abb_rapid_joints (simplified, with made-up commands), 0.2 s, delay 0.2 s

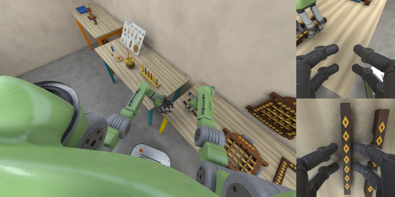R joints -1 9 41 33 32 -97 68, 564 -179 19, 3 3 -100, 79 -61 0, 23, tips 19 -19 147, 18 20 147, -18 20 146, -18 -19 147. L joints -1 -18 63 35 89 -106 23, 450 -13 104, -7 -82 -57, -100 9 0, 23, tips 18 20 147, 18 -19 146, -18 -19 146, -18 19 147. Torso joints 748. Base. Camera 96 23 836, 46 17 -87, 35 -94 0
T_ROB_R: MoveAbsJ [-1.3,8.7,41.2,33.0,31.6,-97.4,68.1], v10, fine, tool0;
T_ROB_R: g_MoveTo 23.1;
T_ROB_R: Set_thumb [18.6,-19.4,146.8];
T_ROB_R: Set_index [18.4,19.8,146.9];
T_ROB_R: Set_middle [-18.4,19.6,146.4];
T_ROB_R: Set_ring [-18.4,-19.4,146.6];
T_ROB_L: MoveAbsJ [-0.8,-18.2,62.8,35.2,88.6,-106.0,22.7], v10, fine, tool0;
T_ROB_L: g_MoveTo 22.6;
T_ROB_L: Set_thumb [18.4,19.6,146.8];
T_ROB_L: Set_index [18.4,-19.1,146.5];
T_ROB_L: Set_middle [-18.4,-18.8,146.1];
T_ROB_L: Set_ring [-18.4,19.1,146.6];
Set_torso [748.5];
Set_base [0.0,0.0,0.0];

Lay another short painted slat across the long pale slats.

T_ROB_R: MoveAbsJ [-1.3,8.6,41.2,33.1,31.6,-97.4,68.2], v10, fine, tool0;
T_ROB_R: g_MoveTo 11.3;
T_ROB_R: Set_thumb [18.7,-13.2,146.8];
T_ROB_R: Set_index [18.4,13.8,146.9];
T_ROB_R: Set_middle [-18.4,14.7,146.4];
T_ROB_R: Set_ring [-18.4,-14.4,146.6];
T_ROB_L: Set_thumb [18.4,18.8,146.8];
T_ROB_L: Set_index [18.4,-18.4,146.4];
T_ROB_L: Set_middle [-18.4,-18.3,146.1];
T_ROB_L: Set_ring [-18.4,19.2,146.5];
